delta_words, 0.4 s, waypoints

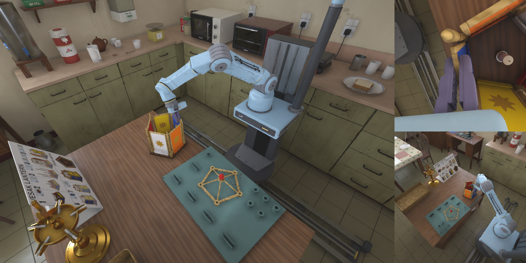R -131 676 811, 31 86 -40, -80 0 -60, 4. Base. Camera 843, -2 69 73, 100 3 0

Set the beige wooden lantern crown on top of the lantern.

R left 1 down 2 open 17 B500500500
